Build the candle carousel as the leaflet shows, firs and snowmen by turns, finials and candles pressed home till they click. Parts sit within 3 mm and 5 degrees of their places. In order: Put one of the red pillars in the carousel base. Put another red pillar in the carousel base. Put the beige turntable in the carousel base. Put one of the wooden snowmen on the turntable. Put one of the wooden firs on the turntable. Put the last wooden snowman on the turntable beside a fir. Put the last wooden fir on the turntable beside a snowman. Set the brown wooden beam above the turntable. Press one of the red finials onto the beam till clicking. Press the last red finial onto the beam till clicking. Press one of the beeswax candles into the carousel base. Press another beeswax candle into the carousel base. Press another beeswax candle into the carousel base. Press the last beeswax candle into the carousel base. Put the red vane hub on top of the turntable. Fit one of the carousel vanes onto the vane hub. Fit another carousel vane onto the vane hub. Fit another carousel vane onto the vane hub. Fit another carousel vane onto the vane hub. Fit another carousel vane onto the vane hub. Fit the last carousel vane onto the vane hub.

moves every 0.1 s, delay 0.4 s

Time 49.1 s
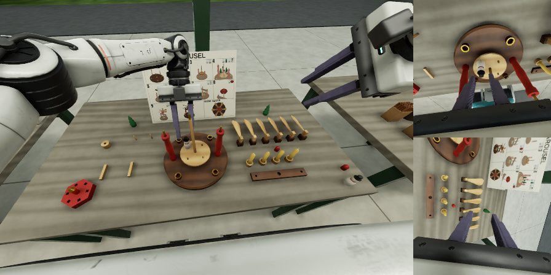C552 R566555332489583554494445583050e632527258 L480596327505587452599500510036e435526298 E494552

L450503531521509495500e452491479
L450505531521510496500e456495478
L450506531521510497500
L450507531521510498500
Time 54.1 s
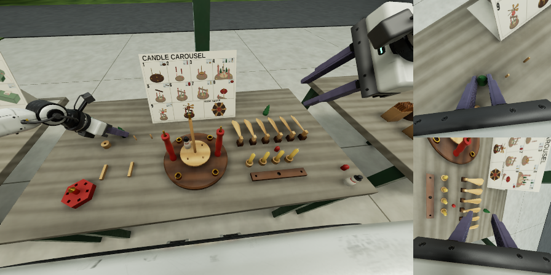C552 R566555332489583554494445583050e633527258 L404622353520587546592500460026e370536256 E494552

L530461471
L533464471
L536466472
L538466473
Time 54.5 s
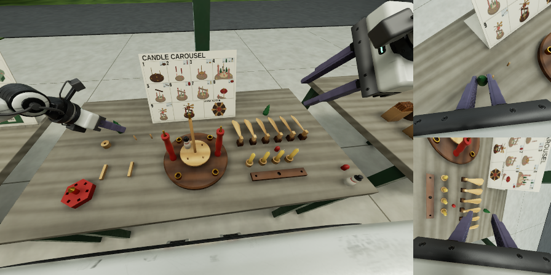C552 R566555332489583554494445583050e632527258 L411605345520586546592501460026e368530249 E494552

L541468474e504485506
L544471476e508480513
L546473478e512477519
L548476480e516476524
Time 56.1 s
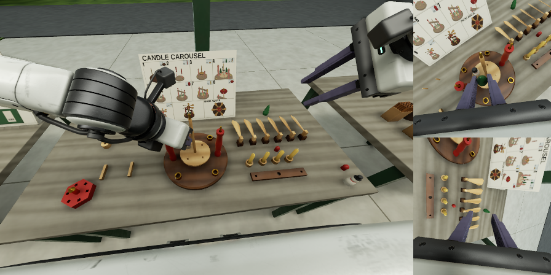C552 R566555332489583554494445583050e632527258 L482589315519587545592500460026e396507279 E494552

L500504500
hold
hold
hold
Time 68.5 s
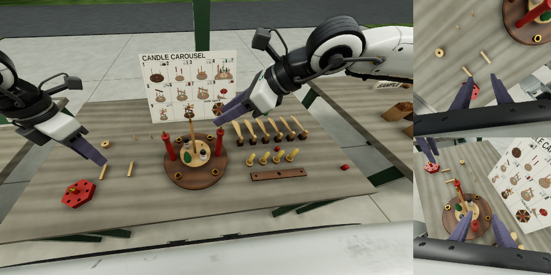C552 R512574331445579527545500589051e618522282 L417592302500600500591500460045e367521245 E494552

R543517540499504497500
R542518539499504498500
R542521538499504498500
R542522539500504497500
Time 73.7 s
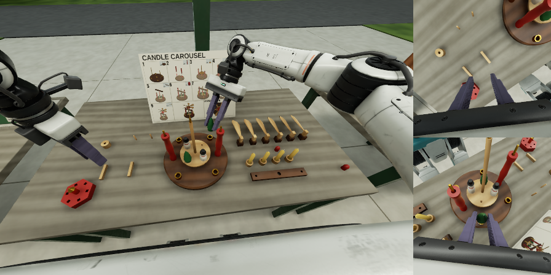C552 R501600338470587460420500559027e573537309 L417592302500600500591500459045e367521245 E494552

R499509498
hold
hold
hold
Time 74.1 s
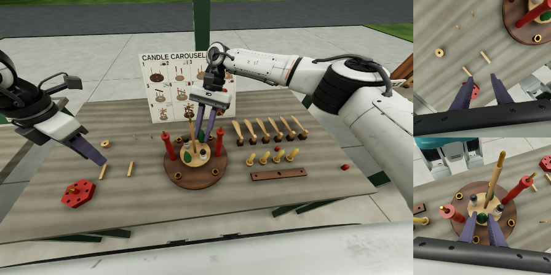C552 R494603328479586454409500541027e565538310 L417592302500600500591500459045e368521245 E494552

R501502500501500501500
R501504499
R500505499
R500505500
R500505500
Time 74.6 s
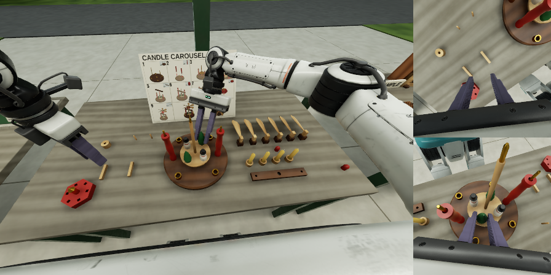C552 R494604328479586454409500541027e565540310 L417592302500600500591500459045e367521245 E494552

R500505500
R500505500
R500505501e499498500
R500505501
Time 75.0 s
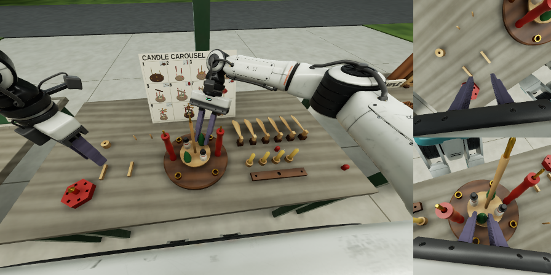C552 R494606328479586454409499541027e566541310 L417592302500600500591500460045e367521245 E494552

R500504501
R500503501
hold
hold
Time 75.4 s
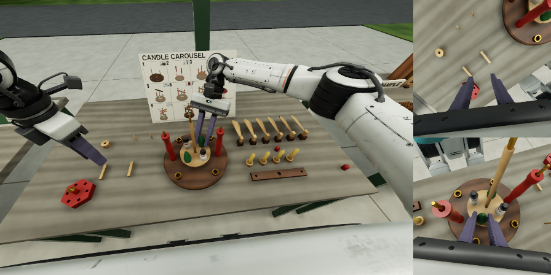C552 R494608328479586454409499541027e565541310 L417592302500600500591500460045e367521245 E494552

hold
R500501499500500500512
hold
hold
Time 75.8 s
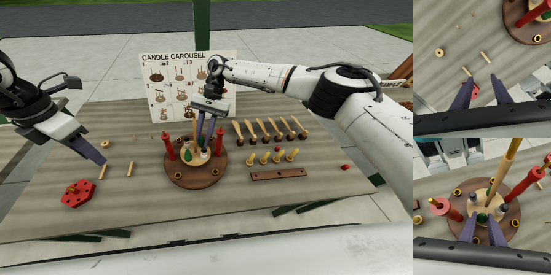C552 R494609328479586454409499541027e565541310 L417592302500600500591500460045e367521245 E494552

hold
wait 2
R500492501
R500478501
R500466500
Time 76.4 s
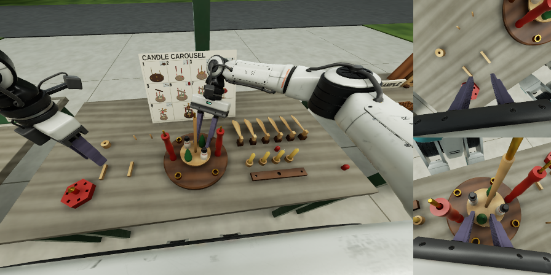C552 R494610328479586454409499541039e565541310 L417592302500600500591500459045e367521245 E494552

R500459500
R500455500500500500513
R500451499
R505454497500502498500
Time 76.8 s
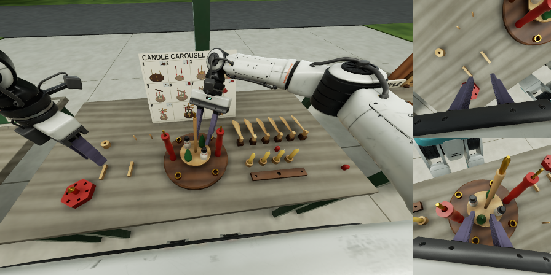C552 R494603328479586454409499541039e565539310 L417592302500600500591500459045e367521245 E494552

R514464495502504496500
R528475491503509493500
R542485486505514490500e545479488
R551495483506518488500e554480481
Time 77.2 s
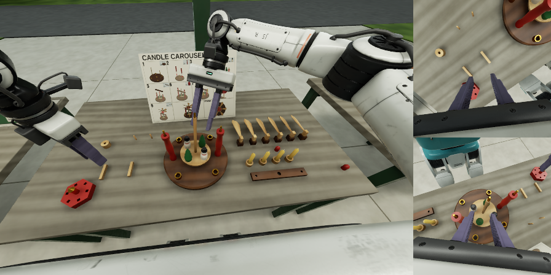C552 R494583328479587455409499541051e566530310 L417592302500600500591500460045e367521245 E494552

R554503482506521488500
R555510483506522488500
R554516483507522489500
R553521483507521490500
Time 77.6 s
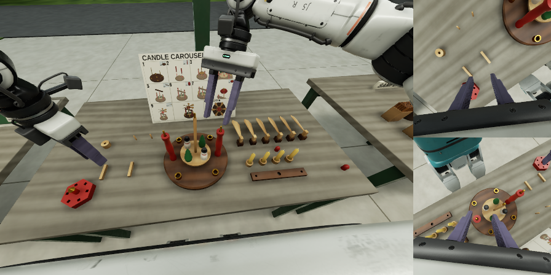C552 R509573323483592465418507556052e579521306 L417592302500600500591500459045e367521245 E494552

R552525483506521491500
R548529485506521492500
R545533486506519493500e534513465
R542538486506517494500e530516465
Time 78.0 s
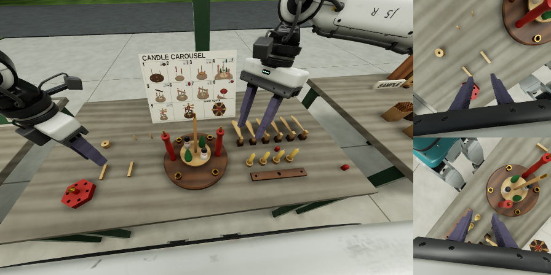C552 R533578315489597480443511581052e603517294 L417592302500600500591500460045e367521245 E494552

R537542488506515495500e523519469
R530546491505512497500e518520473
R521548493503509498500e512518482
R513543495502506498500e504512493
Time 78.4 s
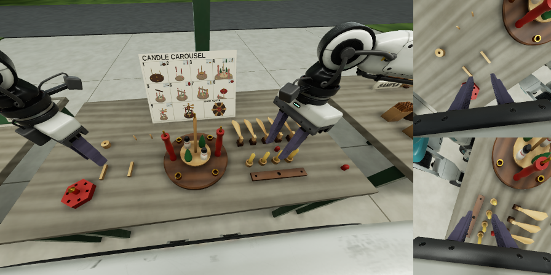C552 R554592308496600493472506596052e621523279 L417592302500600500591500460045e367521245 E494552

R506532498
R502518500
hold
R500501500
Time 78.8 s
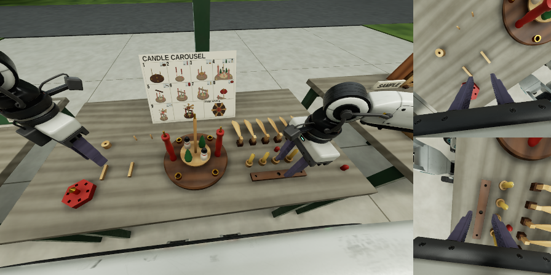C552 R566613304499600499489501599052e629532267 L417592302500600500591500460045e367521245 E494552

hold
hold
R500507500
R499514501500501500500
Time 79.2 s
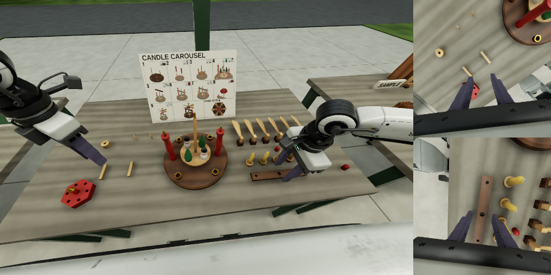C552 R567619304500600500490500599052e629533267 L417592302500600500591500460045e367521245 E494552

R499514500
R500509500500500500460
R500505500500500500460
R500502500500500500460
hold
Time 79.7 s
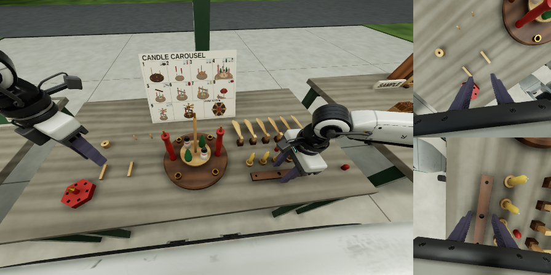C552 R567623304500600500491500600052e629534268 L417592302500600500591500459045e367521245 E494552

R500500500501500500462
hold
hold
hold
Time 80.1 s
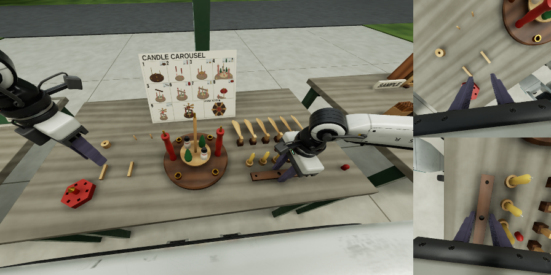C552 R567625304500600500491500600029e628535269 L417592302500600500591500459045e367521245 E494552

hold
R499485501
R496468501
R487455502
R478449504499500500500
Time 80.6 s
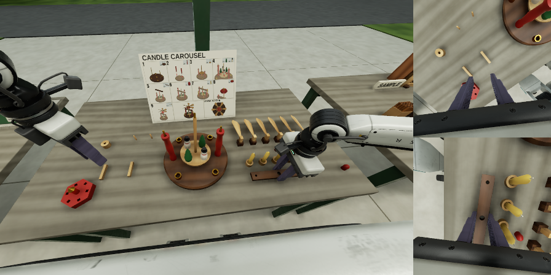C552 R567625304500600501491499600029e629535268 L417592302500600500591500459045e367521245 E494552

R471450506e483476525
R466453508e477474530
R461455509e473473531
R458458509
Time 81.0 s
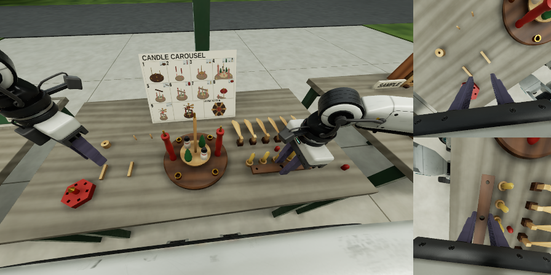C552 R563610305500600501491499600029e628532268 L417592302500600500591500460045e367521245 E494552

R456460509
R454462510
R452465510500499501500
R451467511e455476520
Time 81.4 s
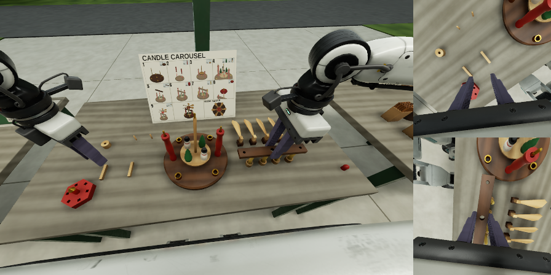C552 R547589309500600500491500600029e619521281 L417592302500600500591500459045e367521245 E494552

R451469511e452476516
R449471511
R447475511
R447479512
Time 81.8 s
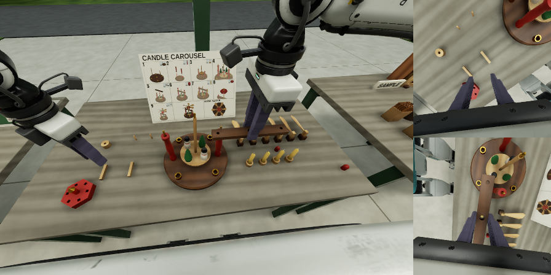C552 R526572313500600500490500599029e601510293 L417592302500600500591500459045e367521245 E494552

R453489511
R462499509
R477509506
R491515503
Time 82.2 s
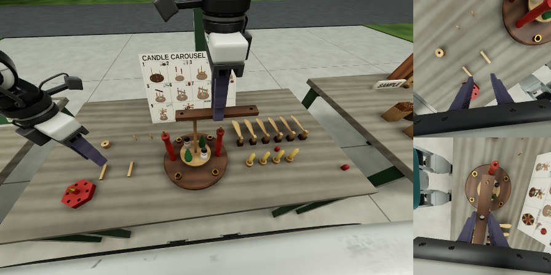C552 R503560318500600499490501599029e578501300 L417592302500600500591500459045e367521245 E494552

R498511501
R500504500500500500500
hold
hold
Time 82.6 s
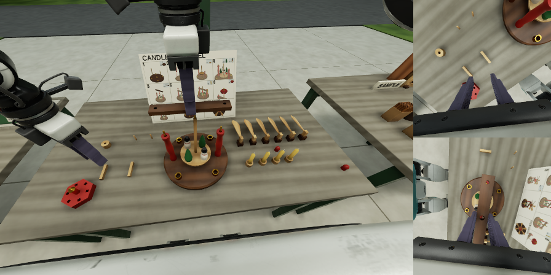C552 R489561321500600500490500599029e561501302 L417592302500600500591500459045e368521245 E494552

R501500500
hold
R501499500
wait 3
R501501501
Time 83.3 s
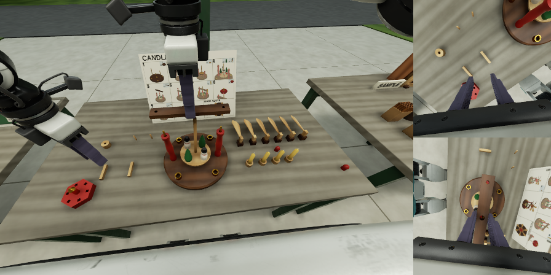C552 R489563321500600500490500599029e561502303 L417592302500600500591500460045e367521245 E494552

R502501502
R503501503
R504502503
R504502502
R504502502
R503502502
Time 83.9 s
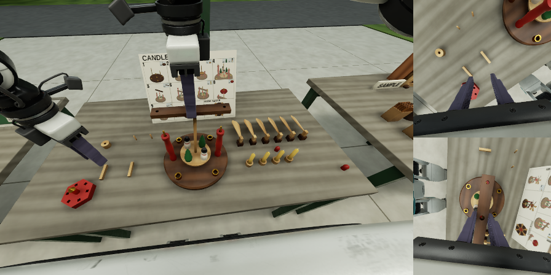C552 R489563322500600500490500599029e561502303 L417592302500600500591500460045e367521245 E494552

R501504501
R500505500
R500505500
R500504500
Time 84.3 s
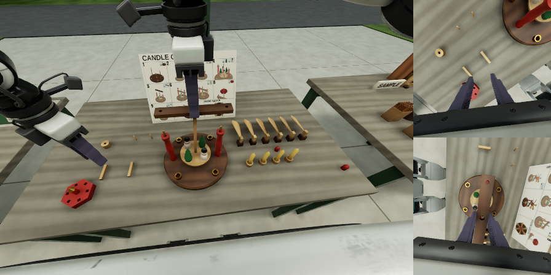C552 R491564323500600500490500599029e563503303 L417592302500600500591500459045e367521245 E494552

R500504500
R500505500
R500505500
R500505500
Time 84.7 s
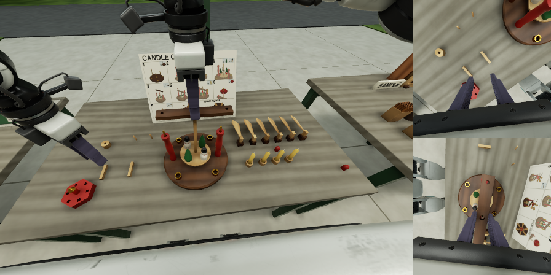C552 R491566323500600500490500599029e563504303 L417592302500600500591500459045e367521245 E494552

R500505500
R500505500
R500505500e499498499
R500504500e499498499
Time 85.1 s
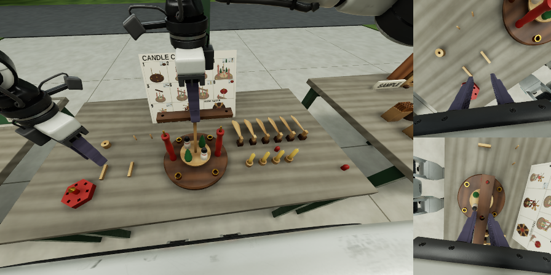C552 R491568323500600500490500599029e564505304 L417592302500600500591500459045e367521245 E494552

R498504499
R498504499
R498504499
R498505498
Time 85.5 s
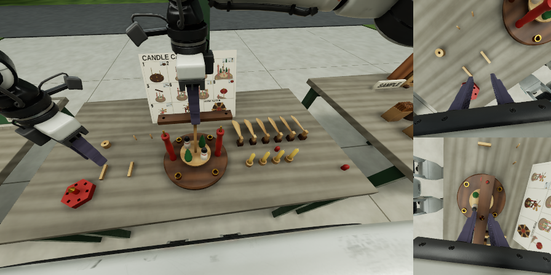C552 R491570323500600500490500599029e564505304 L417592302500600500591500459045e367521245 E494552

R498505498
R498504499
R498504499
R498504499
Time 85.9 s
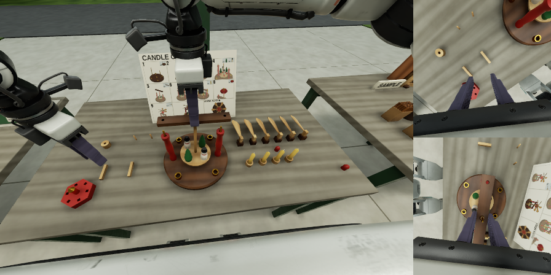C552 R490572322500600500490500599029e563506304 L417592302500600500591500460045e367521245 E494552

R498504499
R498505499
R499505499
R499504499
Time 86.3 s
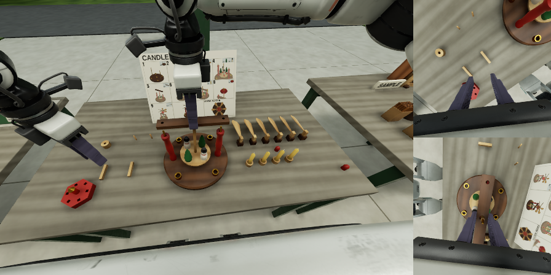C552 R489574322500600500490500599029e562506304 L417592302500600500591500459045e367521245 E494552

R499504499
R500505500
R500505500
R500505500
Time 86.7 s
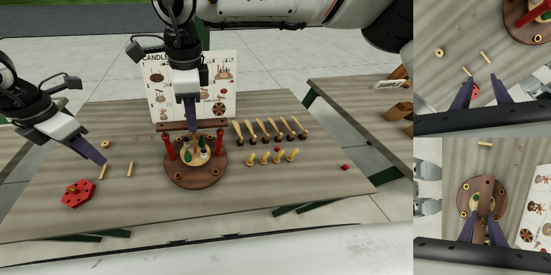C552 R489576321500600500490500599029e562507305 L417592302500600500591500459045e367521245 E494552

R500505500
R500505500
R500505500
R500505500
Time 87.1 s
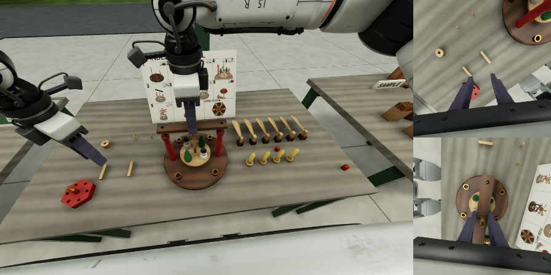C552 R489579321500600500490500599029e562508305 L417592302500600500591500459045e367521245 E494552

R500505500
R500505500
R500505500
R500505500
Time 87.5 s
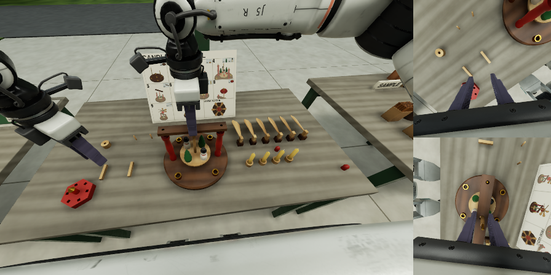C552 R488581321500600500490500599029e562509306 L417592302500600500591500459045e367521245 E494552

R500505500
R500504500
hold
hold
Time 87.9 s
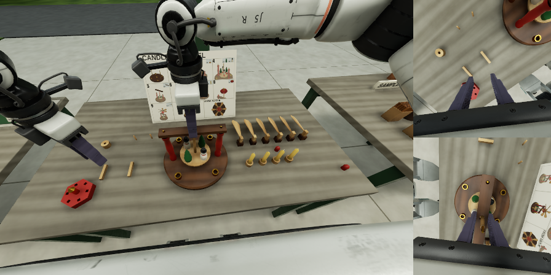C552 R488583321500600500490500599029e562510306 L417592302500600500591500459045e367521245 E494552

hold
R500500500500500500511
hold
hold
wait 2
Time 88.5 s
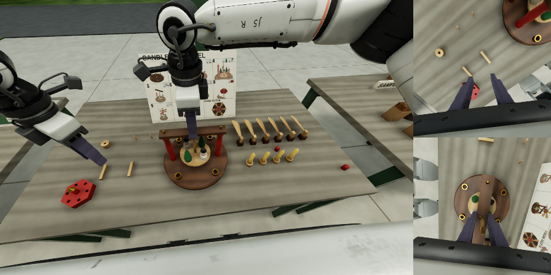C552 R488585321500600500490500599029e562511306 L417592302500600500591500459045e367521245 E494552

hold
R500492500
R500479500
R500467500
R500461500
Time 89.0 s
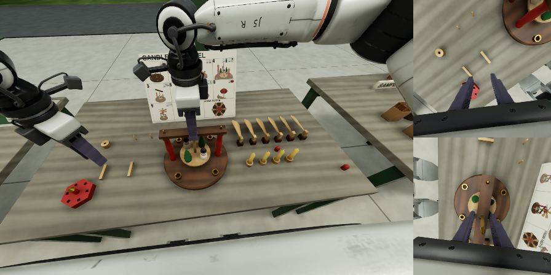C552 R488585321500600500490500599040e562511306 L417592302500600500591500459045e367521245 E494552

R501464500
R504472500
R513484501500501500500
R526497503500503500500
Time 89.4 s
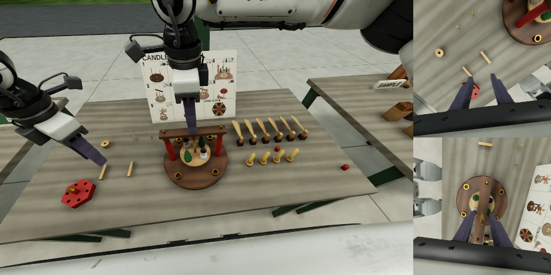C552 R489574321500600500490500599040e562508305 L417592302500600500591500459045e367521245 E494552

R540508505500504500500e536501497
R549516507500504500500e545506495
R552519507500504500500e548511492
R553522507499504499500
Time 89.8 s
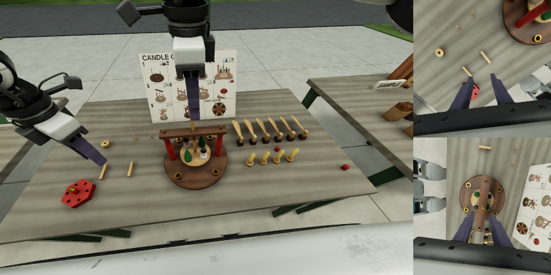C552 R493563322500600500491500600040e564503303 L417592302500600500591500459045e368521245 E494552

R552524507499504499500
R551525507500504500500
R551526506500505500500
R550527506500504499500
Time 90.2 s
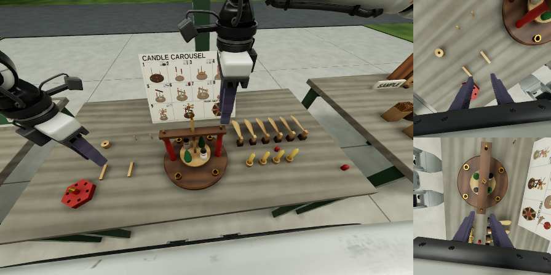C552 R514571325500600500497500600040e583506300 L417592302500600500591500459045e367521245 E494552

R549529507500504499500e532516480
R548530507500504499500e529515479
R548531506500504499500e526516479
R546534506500504500500
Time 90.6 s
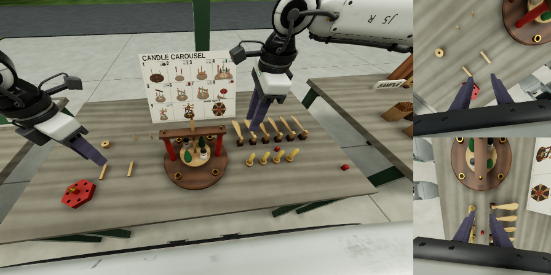C552 R537582327499600500504500600040e602514294 L417592302500600500591500459045e367521245 E494552

R542537506500504500500
R538539505500503499500
R528536503501502499500
R516529502
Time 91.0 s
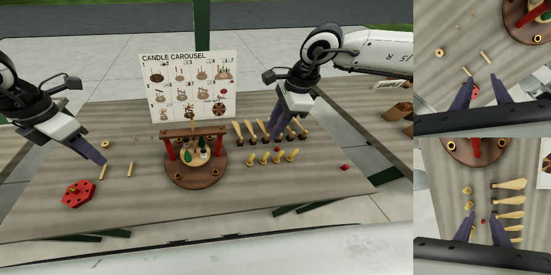C552 R559596330500600500510500599040e616522284 L417592302500600500591500460045e367521245 E494552

R507519501500501500500
hold
hold
hold
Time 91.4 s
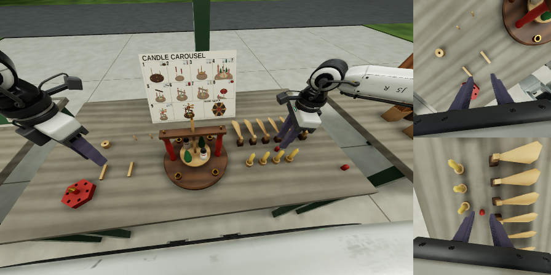C552 R573613332500600500514500599040e623529278 L417592302500600500591500460045e367521245 E494552

hold
R499511500
R498520500
R498520500
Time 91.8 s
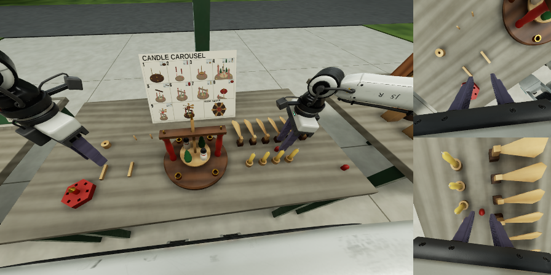C552 R575616332500600500515500599040e623531277 L417592302500600500591500459045e367521245 E494552

R499515500500500500460
R500509500
R500504500
Re499497501
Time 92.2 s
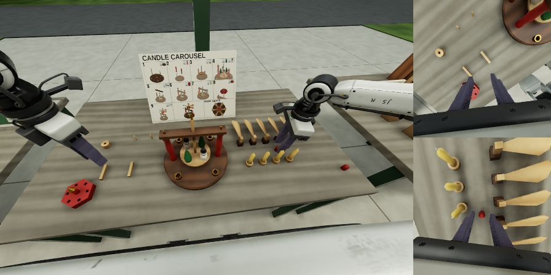C552 R574621332500600500515500599040e622533278 L417592302500600500591500459045e367521245 E494552

hold
hold
hold
hold
